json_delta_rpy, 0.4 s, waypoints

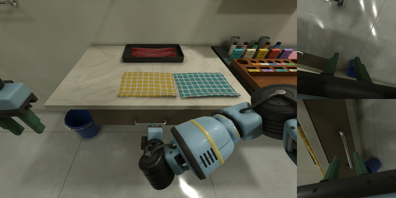R 506 -21 744, 84 0 -55, -55 1 -84, 35. L 397 294 932, 0 0 -100, -9 100 0, 40. Base. Head 0 45. Camera 228 0 1203, 71 0 -71, 0 -100 0

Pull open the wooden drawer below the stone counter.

{"right": {"position": {"x": 9.6, "y": 6.0, "z": -8.6}, "rotation": {"roll": 0.0, "pitch": -3.5, "yaw": 0.0}}, "left": {"position": {"x": 0.0, "y": 9.0, "z": 2.0}, "rotation": {"roll": 0.0, "pitch": 0.0, "yaw": -5.0}}, "base": {"forward": 0.0, "left": 0.1, "turn_left": 0.0}}
